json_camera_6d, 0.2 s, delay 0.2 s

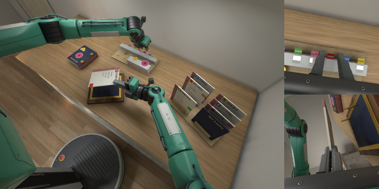R -124 -56 642, -88 -32 36, 10 61 79, 3. L 15 -293 834, 26 14 95, 83 47 -30, 27. Base. Camera 659, -3 -49 -87
{"right": {"position": [-0.124, -0.056, 0.642], "rotation": [0.470, -0.729, 0.497, 0.104, 0.605, 0.789], "gripper": 0.003}, "left": {"position": [0.015, -0.293, 0.834], "rotation": [0.486, -0.874, -0.005, 0.833, 0.465, -0.299], "gripper": 0.027}, "base": [0.000, 0.000, 0.000]}

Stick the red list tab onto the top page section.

{"right": {"position": [-0.138, -0.047, 0.668], "rotation": [0.475, -0.698, 0.536, 0.045, 0.627, 0.777], "gripper": 0.000}, "left": {"position": [0.015, -0.293, 0.835], "rotation": [0.486, -0.874, -0.005, 0.833, 0.465, -0.298], "gripper": 0.027}, "base": [0.000, 0.000, 0.001]}
